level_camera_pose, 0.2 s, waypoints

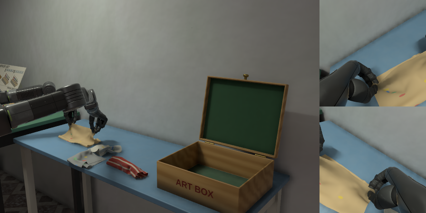R -344 545 1649, -25 97 3, 57 12 81, 0, tips 17 45 122, 23 56 125, 6 52 123, -10 43 56, -22 42 51. L -499 544 1783, 7 97 -23, -68 -12 -72, 0, tips 16 -44 122, 24 -55 124, 6 -53 124, -10 -43 56, -22 -42 50. Base. Camera 615, 0 25 97, 100 1 0
R414636662475597503557512581000t500500500i500500500m500500500r500500500l500500500 L375636696507597477432488428000t500500500i500500500m500500500r500500500l500500500 B500500500

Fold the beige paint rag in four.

R416641665475597503557512581000t500512494i499492497m499496498l501499500 L378641699507597477432488428000t502487495i498507497m500506497r500501501l501501501
